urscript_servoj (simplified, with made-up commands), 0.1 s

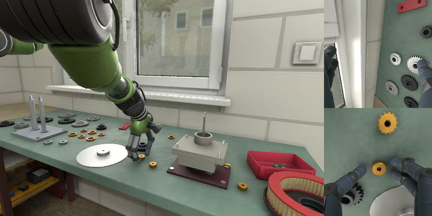R joints -24 -15 86 -34 -40 -125, 378 -135 20, 0 0 -100, -98 19 0, 38, tips 0 -28 146, 12 27 147, -12 27 147. L joints 5 2 112 -1 -111 -6, 563 261 288, 69 1 -72, -72 1 -69, 126, tips 0 75 145, 12 -74 147, -12 -74 147. Torso joints 823. Base. Camera -121 -441 315, 89 41 -21, 42 -91 2
right: servoj([-0.4106, -0.2684, 1.4968, -0.5900, -0.7060, -2.1892])
right: rq_move(179)
right: set_thumb([0.000, -0.028, 0.146])
right: set_index([0.012, 0.027, 0.147])
right: set_middle([-0.012, 0.027, 0.147])
left: servoj([0.0936, 0.0392, 1.9572, -0.0142, -1.9303, -0.0995])
left: rq_move(0)
left: set_thumb([0.000, 0.075, 0.145])
left: set_index([0.012, -0.074, 0.147])
left: set_middle([-0.012, -0.074, 0.147])
set_torso([0.823])
set_base([0.000, 0.000, 0.0000])

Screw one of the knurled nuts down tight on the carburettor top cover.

right: servoj([-0.4099, -0.2635, 1.4850, -0.5946, -0.6997, -2.1839])
right: rq_move(199)
right: set_thumb([0.000, -0.022, 0.146])
right: set_index([0.012, 0.022, 0.147])
right: set_middle([-0.012, 0.021, 0.147])
set_base([0.000, 0.000, -0.0002])
